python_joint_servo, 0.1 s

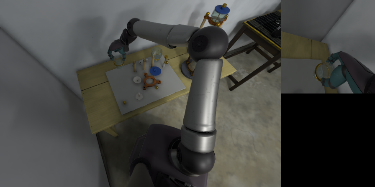R joints -21 52 41 68 1 46 -60, 443 498 195, 0 1 -100, -21 98 1, 51, tips 15 14 124, 24 80 125, 6 80 125, -10 42 56, -22 42 51. Torso joints 604. Camera 1 178 749, 42 16 -89, 36 -93 0
arm.servo_j([-0.363, 0.902, 0.711, 1.195, 0.013, 0.803, -1.043])
arm.gripper.move(0.051)
arm.move_thumb(0.015, 0.014, 0.124)
arm.move_index(0.024, 0.080, 0.125)
arm.move_middle(0.006, 0.080, 0.125)
arm.move_ring(-0.010, 0.042, 0.056)
arm.move_little(-0.022, 0.042, 0.051)
torso.move(0.604)

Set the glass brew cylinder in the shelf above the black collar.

arm.servo_j([-0.213, 0.832, 0.743, 1.261, 0.048, 0.846, -1.095])
arm.gripper.move(0.036)
arm.move_thumb(0.016, 0.031, 0.121)
arm.move_index(0.023, 0.071, 0.124)
arm.move_middle(0.006, 0.071, 0.123)
arm.move_ring(-0.010, 0.042, 0.057)
